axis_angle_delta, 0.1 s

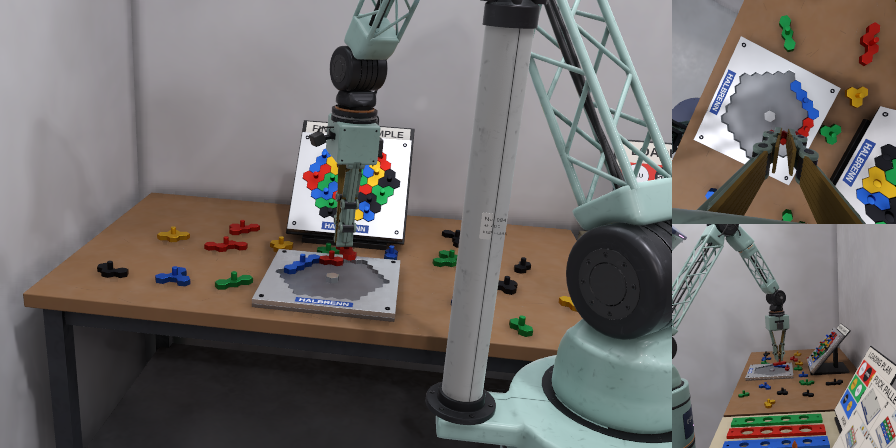R 548 422 95, -1 2 -100, 95 32 0, 11. Base. Camera -827 306 609, 94 9 -34, 12 -99 5

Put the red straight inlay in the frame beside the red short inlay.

position: 1.4 -3.3 -0.7; rotation: -0.23 -0.14 0.96 5.2; gripper: 0.0
base: 0.0 0.0 0.0
